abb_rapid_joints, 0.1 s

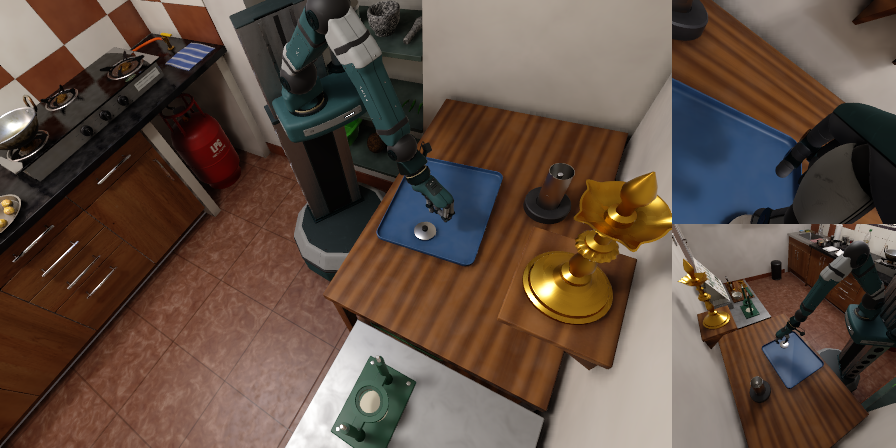R joints -18 37 115 -9 0, 577 180 89, 0 0 -100, 95 30 0, 20, tips 15 22 124, 15 72 125, 7 44 74. Torso joints 623. Base. Camera 1083 -164 963, -58 6 -81, 38 90 -20
MoveAbsJ [-17.6,37.2,115.1,-9.4,0.0], vmax, fine, tool0;
g_MoveTo 20.4;
Set_thumb [14.7,22.3,124.2];
Set_index [15.2,71.6,125.4];
Set_middle [6.6,43.7,73.7];
Set_torso [622.9];
Set_base [0.0,0.0,0.0];

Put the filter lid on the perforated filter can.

MoveAbsJ [-14.6,39.2,117.9,-14.3,0.0], vmax, fine, tool0;
g_MoveTo 20.1;
Set_thumb [14.9,22.2,124.2];
Set_middle [6.6,43.5,73.1];
